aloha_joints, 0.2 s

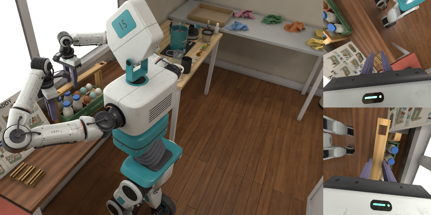R joints 110 0 -93 63 -71 97 -33, 492 36 277, 0 1 -100, 99 11 0, 35. L joints 118 68 -80 123 -60 113 -44, 310 290 323, 0 0 -100, -96 28 0, 26. Torso joints 364. Base. Camera -592 800 1184, 42 -64 -64, -81 -59 6
[2.062, 1.190, -1.401, 2.145, -1.048, 1.974, -0.771, 0.20, 1.920, 0.002, -1.618, 1.093, -1.233, 1.687, -0.573, 0.28, 0.364, 0.000, 0.000, 0.000]

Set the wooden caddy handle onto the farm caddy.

[2.062, 1.190, -1.401, 2.145, -1.047, 1.974, -0.771, 0.20, 1.918, -0.071, -1.627, 0.877, -1.255, 1.718, -0.689, 0.00, 0.364, 0.000, 0.000, 0.000]
